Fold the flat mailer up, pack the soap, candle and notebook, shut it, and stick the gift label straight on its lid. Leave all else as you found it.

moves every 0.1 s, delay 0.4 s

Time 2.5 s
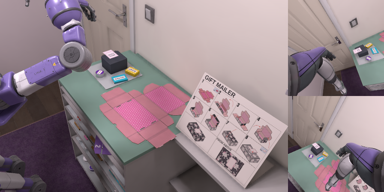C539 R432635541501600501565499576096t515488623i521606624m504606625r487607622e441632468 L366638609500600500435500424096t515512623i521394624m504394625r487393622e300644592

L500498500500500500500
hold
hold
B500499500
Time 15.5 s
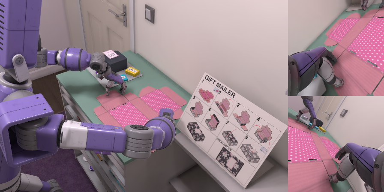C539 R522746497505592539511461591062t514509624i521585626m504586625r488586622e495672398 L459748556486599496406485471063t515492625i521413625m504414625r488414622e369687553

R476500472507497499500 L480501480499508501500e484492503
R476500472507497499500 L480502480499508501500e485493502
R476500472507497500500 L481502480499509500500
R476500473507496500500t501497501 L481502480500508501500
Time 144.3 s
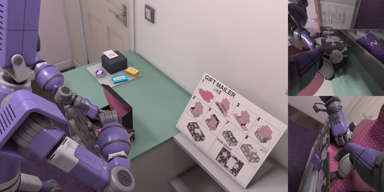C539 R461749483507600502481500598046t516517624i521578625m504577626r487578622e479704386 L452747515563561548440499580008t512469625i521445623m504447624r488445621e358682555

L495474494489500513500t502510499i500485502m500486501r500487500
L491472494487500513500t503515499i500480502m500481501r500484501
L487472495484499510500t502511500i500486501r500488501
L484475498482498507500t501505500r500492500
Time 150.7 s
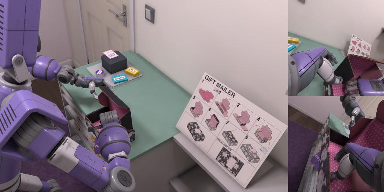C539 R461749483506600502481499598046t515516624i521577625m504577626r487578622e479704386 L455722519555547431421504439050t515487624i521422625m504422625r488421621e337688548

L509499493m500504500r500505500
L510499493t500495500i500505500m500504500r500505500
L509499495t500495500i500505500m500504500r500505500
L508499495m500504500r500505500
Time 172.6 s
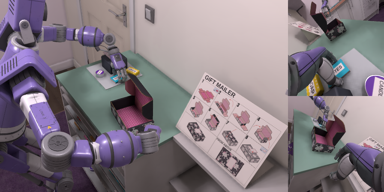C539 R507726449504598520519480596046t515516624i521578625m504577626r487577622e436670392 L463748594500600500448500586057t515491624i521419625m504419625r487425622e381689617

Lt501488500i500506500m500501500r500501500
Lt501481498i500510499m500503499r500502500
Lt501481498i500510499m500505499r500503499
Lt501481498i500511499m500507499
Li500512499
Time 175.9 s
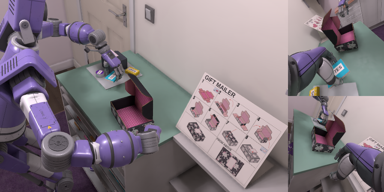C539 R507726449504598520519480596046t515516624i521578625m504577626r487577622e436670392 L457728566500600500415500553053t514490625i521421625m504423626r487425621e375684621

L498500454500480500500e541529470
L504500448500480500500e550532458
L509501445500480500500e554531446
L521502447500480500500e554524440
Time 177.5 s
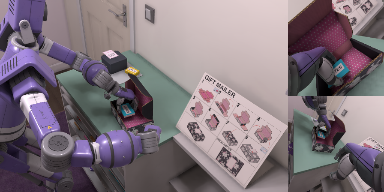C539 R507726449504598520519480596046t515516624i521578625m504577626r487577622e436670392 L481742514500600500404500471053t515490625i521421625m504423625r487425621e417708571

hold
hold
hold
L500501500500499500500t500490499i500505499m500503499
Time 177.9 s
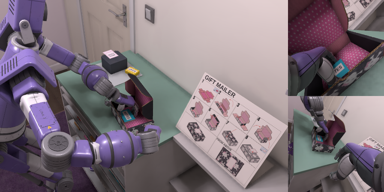C539 R507726449504598520519480596046t515516624i521578625m504577626r487577622e436670392 L481749515500600500404500472053t515490625i521421625m504423625r487425621e416709571

Lt500499500i500501500m500501500r500501500
Lt500501500i500499500m500499500r500499500
Lt500502500i500498500m500498500r500498500
Lt500502500i500498500m500497500r500497500
Lt500502500i500497500m500497500r500496500
Lt500503500i500496500m500496500r500496500
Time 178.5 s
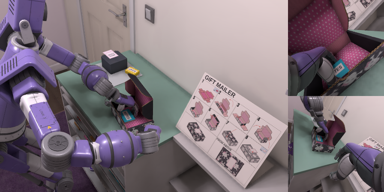C539 R507726449504598520519480596046t515516624i521578625m504577626r487577622e436670392 L481749515500600500404500471057t515492625i521419625m504422625r487424621e416709571

Lt500504500i500496500m500496500
Li500496500r500499500
L500500500
L500499500t500499499m500496500r501495500
Lt500498500i500502500m500498500
Lt500492500i500506500m500501500
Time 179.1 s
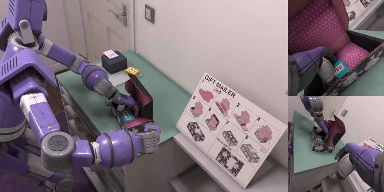C539 R507726449504598520519480596046t515516624i521578625m504577626r487577622e436670392 L481749515500600500404500471063t515495625i521415625m504418625r487419621e416710571

Lt500497500i500501500m500500501
hold
Lm500499500
hold
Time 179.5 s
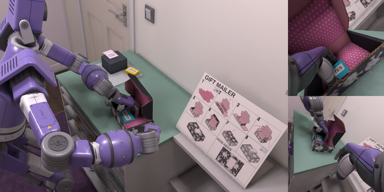C539 R507726449504598520519480596046t515516624i521578625m504577626r487577622e436670392 L481749515500600500404500471062t515493624i521416625m504416625r488415621e416709571

L501491500
L501478500
L500469500
L499467500
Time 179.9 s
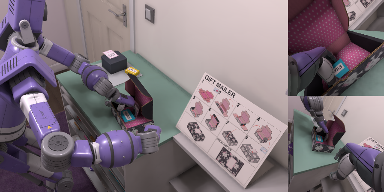C539 R507726449504598520519480596046t515516624i521578625m504577626r487577622e436670392 L481749515500600500404500471061t515491624i521416625m504416625r488415621e416709571

L493471501500501501500
L485474502500503500500e503492509
L470484507500506500500
L457490513500510500500
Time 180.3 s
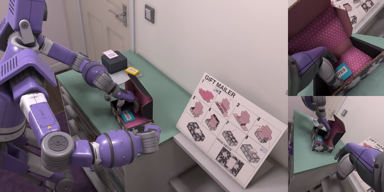C539 R507726449504598520519480596046t515516624i521578625m504577626r487577622e436670392 L481738515500600500404500471061t515491624i521415625m504416625r488415621e418707571

L454496522500514501500
L457496533501517501500
L468496541501513501500e465490551
L477497547501505501500e465486548
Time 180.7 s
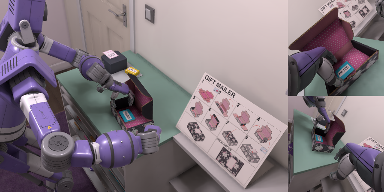C539 R507726449504598520519480596046t515516624i521578625m504577626r487577622e436670392 L470730517501600500402501479061t515491624i521415625m504415625r488415621e415706578

L488498550501496502500
L496498554502489502500
L507497554503484502500
L517498551504482502500
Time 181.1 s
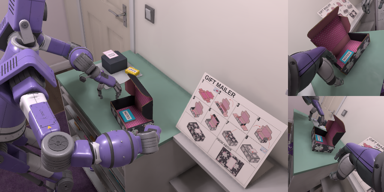C539 R507726450504598520519480596046t515516624i521578625m504577626r487577622e436670392 L455729535500600501400500494061t515491624i521415625m504415625r488415621e401703597

L525498549504481502500
L529498548504481502500e505489505
L531499548503481501500e508489503
L531500547503482501500
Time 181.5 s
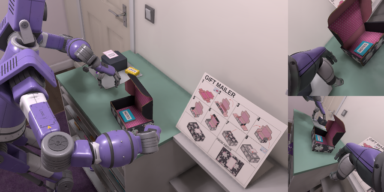C539 R506726449504598520519480596046t515516624i521578625m504577626r487577622e436670392 L457728554497600504403498476061t515491624i521415625m504415625r488415621e393699607

L530501547504482501500
L529502547504482501500
L527506548504482501500
L524510549504482501500
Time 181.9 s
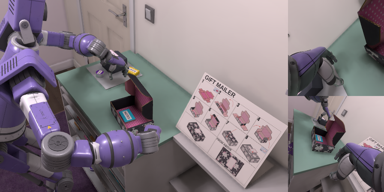C539 R506726449504598520519480596046t515516624i521578625m504577626r487577622e436670392 L469727574493600507413497452061t515491624i521415625m504415625r488415621e395695608

L521513548503483501500
L518512545503484501500e513494495
L513509533503488500500
L508505518502493500500
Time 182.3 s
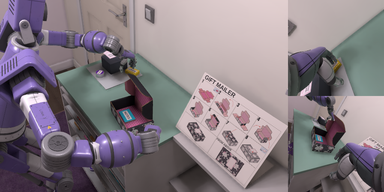C539 R507726449504598520519480596046t515516624i521578625m504577626r487577622e436670392 L480729594489599509428498431061t515491624i521415625m504415625r488415621e401693606

L503503506
hold
hold
L500500500
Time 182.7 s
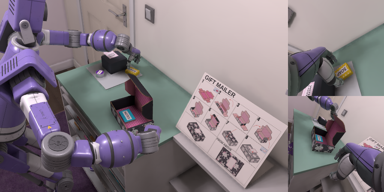C539 R507726449504598520519480596046t515516624i521578625m504577626r487577622e436670392 L485733608486598510441499419061t515491624i521415625m504415625r488415621e405691604

Lm500499500
L501511500
L501525501
L500531501
L500526501
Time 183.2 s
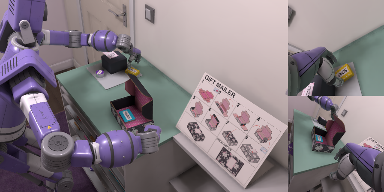C539 R507726449504598520519480596046t515516624i521578625m504577626r487577622e436670392 L486733608486598510441500419061t515491624i521415625m504415625r488415621e405691604

L500519500
L500513500
L500507499
hold
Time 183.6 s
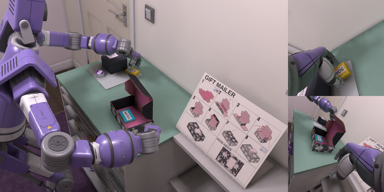C539 R507726449504598520519480596046t515516624i521578625m504577626r487577622e436670392 L486742608486598510441499419061t515491624i521415625m504415625r488415621e404695602

L500500500
hold
Lt500498500i500501500m500501500r500501500
Lt500494500i500505500m500505500r500505500
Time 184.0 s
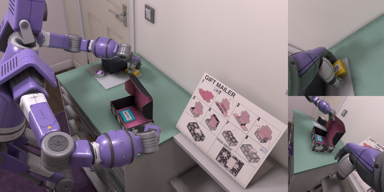C539 R507726449504598520519480596046t515516624i521578625m504577626r487577622e436670392 L486747608486598510441500419061t515491624i521415625m504415625r488415621e404697601

L500499500
Lt500495500i500505500m500505500r500505500
Lt499496500i500505500m500505500r500505500
Lt499496500i500505500m500505500r500505500
Lt500501500i500500501m500505500r500505500
L500501500t500497500i500501500m500500499r499500500
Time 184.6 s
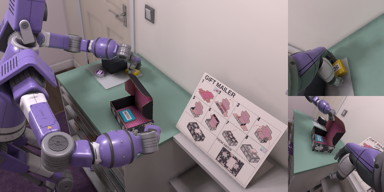C539 R507726449504598520519480596046t515516624i521578625m504577626r487577622e436670392 L486747608486598510441500419052t516486624i521420625m504419625r488419621e404697601

Lt501489499i500505500m500501500r500501500
L500499500t501481497i500509498m500502499r500501500
L500495500t501482497i500509498m500504499
L500489500t500482497i500511498m500506499
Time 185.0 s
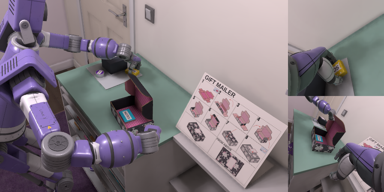C539 R507726449504598520519480596046t515516624i521578625m504577626r487577622e436670392 L486747608486598510441500419049t515486624i521422626m504423625r488423621e404697601

L500482500r500503500
L500474500e502488506
L500469500e502486507
L500474500
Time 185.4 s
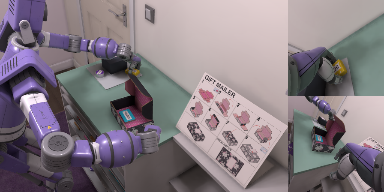C539 R507726449504598520519480596046t515516624i521578625m504577626r487577622e436670392 L486746608486598510441500419046t516483624i521423625m504422625r488423622e404696602

L500487500
hold
L500498500
hold
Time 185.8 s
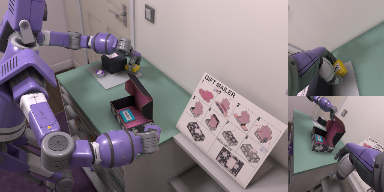C539 R507726449504598520519480596046t515516624i521578625m504577626r487577622e436670392 L486735608486599510441500419046t516483624i521423625m504423625r487423622e405692604

hold
L491494480500508500500
L483489459500515500500
L477486448500519500500
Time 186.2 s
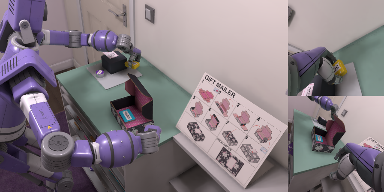C539 R507726449504598520519480596046t515516624i521578625m504577626r487577622e436670392 L486733608486598510441500419046t516483624i521423625m504423625r487423622e405691604

L477487448500519500500e491502505
L474491448500520500500e491502505
L472495449500520501500e492503503
L470497451500520501500
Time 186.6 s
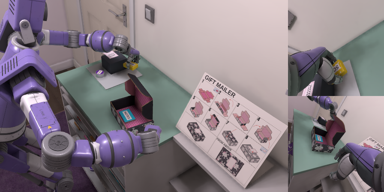C539 R507726449504598520519480596046t515516624i521578625m504577626r487577622e436670392 L482730598488599512431500427046t516483624i521423625m504423625r487423622e401693606

L469499450500521501500
L468501451499521501500
L469501451499520501500
L473500450500520500500t499482497i499511499r501503499e506508491
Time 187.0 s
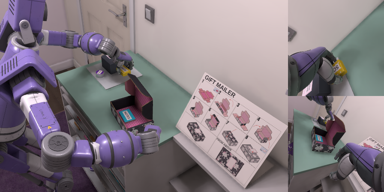C539 R507726449504598520519480596046t515516624i521578625m504577626r487577622e436670392 L471727577492598515414501449046t516483624i521423625m504423625r487423622e398694607

L479500449500519500500e513507487
L486500445500519501500e521508479
L496500444499517501500e527509472
L508501445e533509462
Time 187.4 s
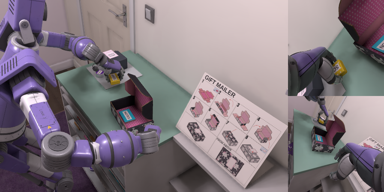C539 R507726449504598520519480596046t515516624i521578625m504577626r487577622e436670392 L459727557496598517403500476046t516483624i521423625m504423625r487423622e397698605

L519503450500500500500e535508455
L531504457500491500500e534505450
L540504464500486500500e531501449
L549504473500484500500e528496453
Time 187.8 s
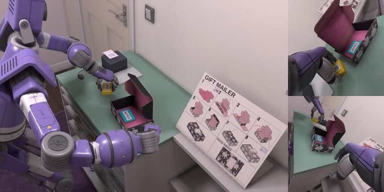C539 R506726449504598520519480596046t515516624i521578625m504577626r487577622e436670392 L455727535500598517400500501045t515484624i521423626m504423625r488423621e408701593

L550505482500486499500e522492463
L537513491499491499500
L520522497499496499500
L506530500
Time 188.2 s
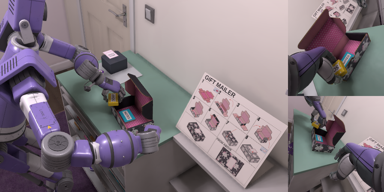C539 R507726449504598520519480596046t515516624i521578625m504577626r487577622e436670392 L468729518497598518401499488045t515484624i521423626m504423625r488423621e421702573

L501531501500499499500
L500524501
L500514501
L500506500
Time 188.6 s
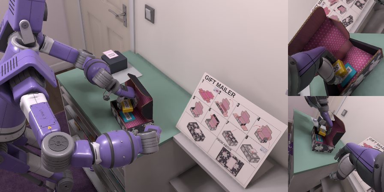C539 R507726449504598520519480596046t515516624i521578625m504577626r487577622e436670392 L481736515495598517403499477045t515484624i521423626m504423625r488423621e423703566

hold
hold
hold
Lt500491499i500505500m500503500r500501500
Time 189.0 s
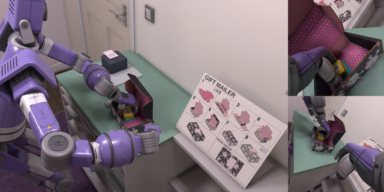C539 R507726449504598520519480596046t515516624i521578625m504577626r487577622e436670392 L481744515496598517403500476045t515484624i521423626m504423625r488423621e421705566

L500500500t501500500i500501500m500501500r500501500
Lt500501500i500499500m500499500r500499500
Lt500501500i500498500m500498500r500498500
Lt499501500i500497500m500497500r500497500
Lt500502500i500497500m500497500r500497500
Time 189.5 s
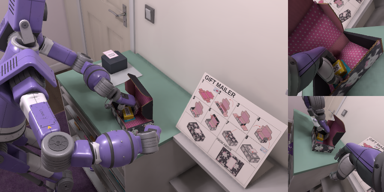C539 R507726449504598520519480596046t515516624i521578625m504577626r487577622e436670392 L481745515496599517403500476046t515484624i521423626m504423625r488423621e421706566

Lt500504500i500496500m500496500r500496500
Lt500503500m500498500
Lt500501500
hold
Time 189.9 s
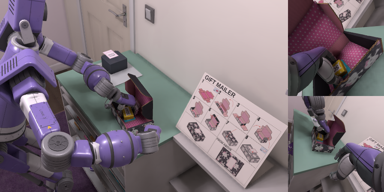C539 R507726449504598520519480596046t515516624i521578625m504577626r487577622e436670392 L481745515496599517403500476052t515486625i521420626m504420625r488420621e421706566

Li500500499
L500499500
hold
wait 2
L501486500
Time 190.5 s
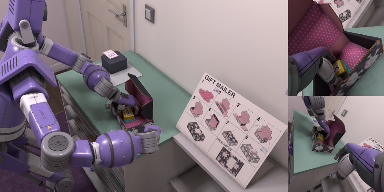C539 R507726449504598520519480596046t515516624i521578625m504577626r487577622e436670392 L481745515496598517403500476056t515489625i521417625m504418625r488418621e421706566

L502473500500501500500e509488502
L501466500e511485502
L497468502e508487503
L479477506500505500500e498496514
L460487512500510500500e487504528
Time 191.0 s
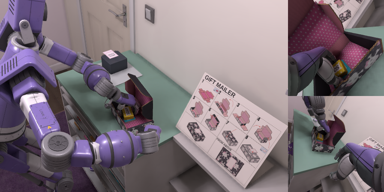C539 R507726449504598520519480596046t515516624i521578625m504577626r487577622e436670392 L481741515496599517403500476056t515489625i521417625m504418625r488418621e422703566

L450495520500514501500
L452496528500516501500
L456497536500518502500
L463498539499518504500e461492557
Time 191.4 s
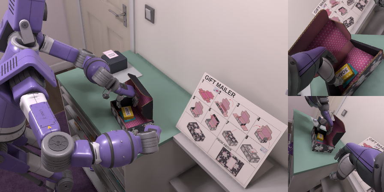C539 R507726449504598520519480596046t515516624i521578625m504577626r487577622e436670392 L476730516498599517402501482056t515489625i521417625m504418625r488418621e422701572

L474498541496517507500e460485555
L484499539494516511500e461481548
L488500539493515513500e461479542
L489500539493515512500e461477537
